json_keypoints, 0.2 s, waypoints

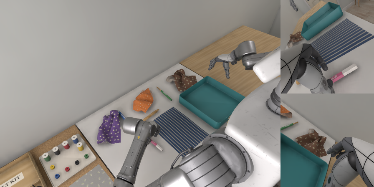R 489 -464 974, 0 0 -100, 100 0 0, 104, tips 9 -10 133, 25 112 135, 7 113 135, -11 113 131. L 461 88 834, 0 -1 -100, -11 99 -1, 13, tips 16 -30 122, 18 -72 124, 7 -47 80, -11 -44 71. Base. Camera -16 487 1783, 58 -41 -70, -62 -79 -5
{"right": {"points": [489.4, -464.4, 1094.2, 427.3, -464.3, 974.3, 551.0, -464.1, 974.0], "thumb": [8.8, -10.0, 133.1], "index": [24.9, 112.2, 134.9], "middle": [6.5, 112.7, 135.3], "ring": [-11.4, 113.1, 131.3]}, "left": {"points": [461.2, 89.3, 954.3, 458.9, 104.9, 834.1, 462.8, 71.7, 834.4], "thumb": [16.3, -29.7, 121.9], "index": [17.6, -71.8, 123.6], "middle": [6.7, -46.8, 80.1], "ring": [-11.0, -43.8, 71.3]}, "base": [0.0, 0.0, 0.000]}

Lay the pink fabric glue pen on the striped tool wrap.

{"right": {"points": [489.3, -464.4, 1094.2, 427.2, -464.2, 974.4, 550.9, -464.1, 974.1]}, "left": {"points": [461.1, 88.8, 950.5, 458.9, 104.6, 830.4, 462.3, 71.5, 830.6], "thumb": [15.9, -30.2, 121.9], "index": [17.1, -71.9, 123.6], "ring": [-11.0, -44.0, 71.1]}, "base": [0.1, -0.1, 0.000]}
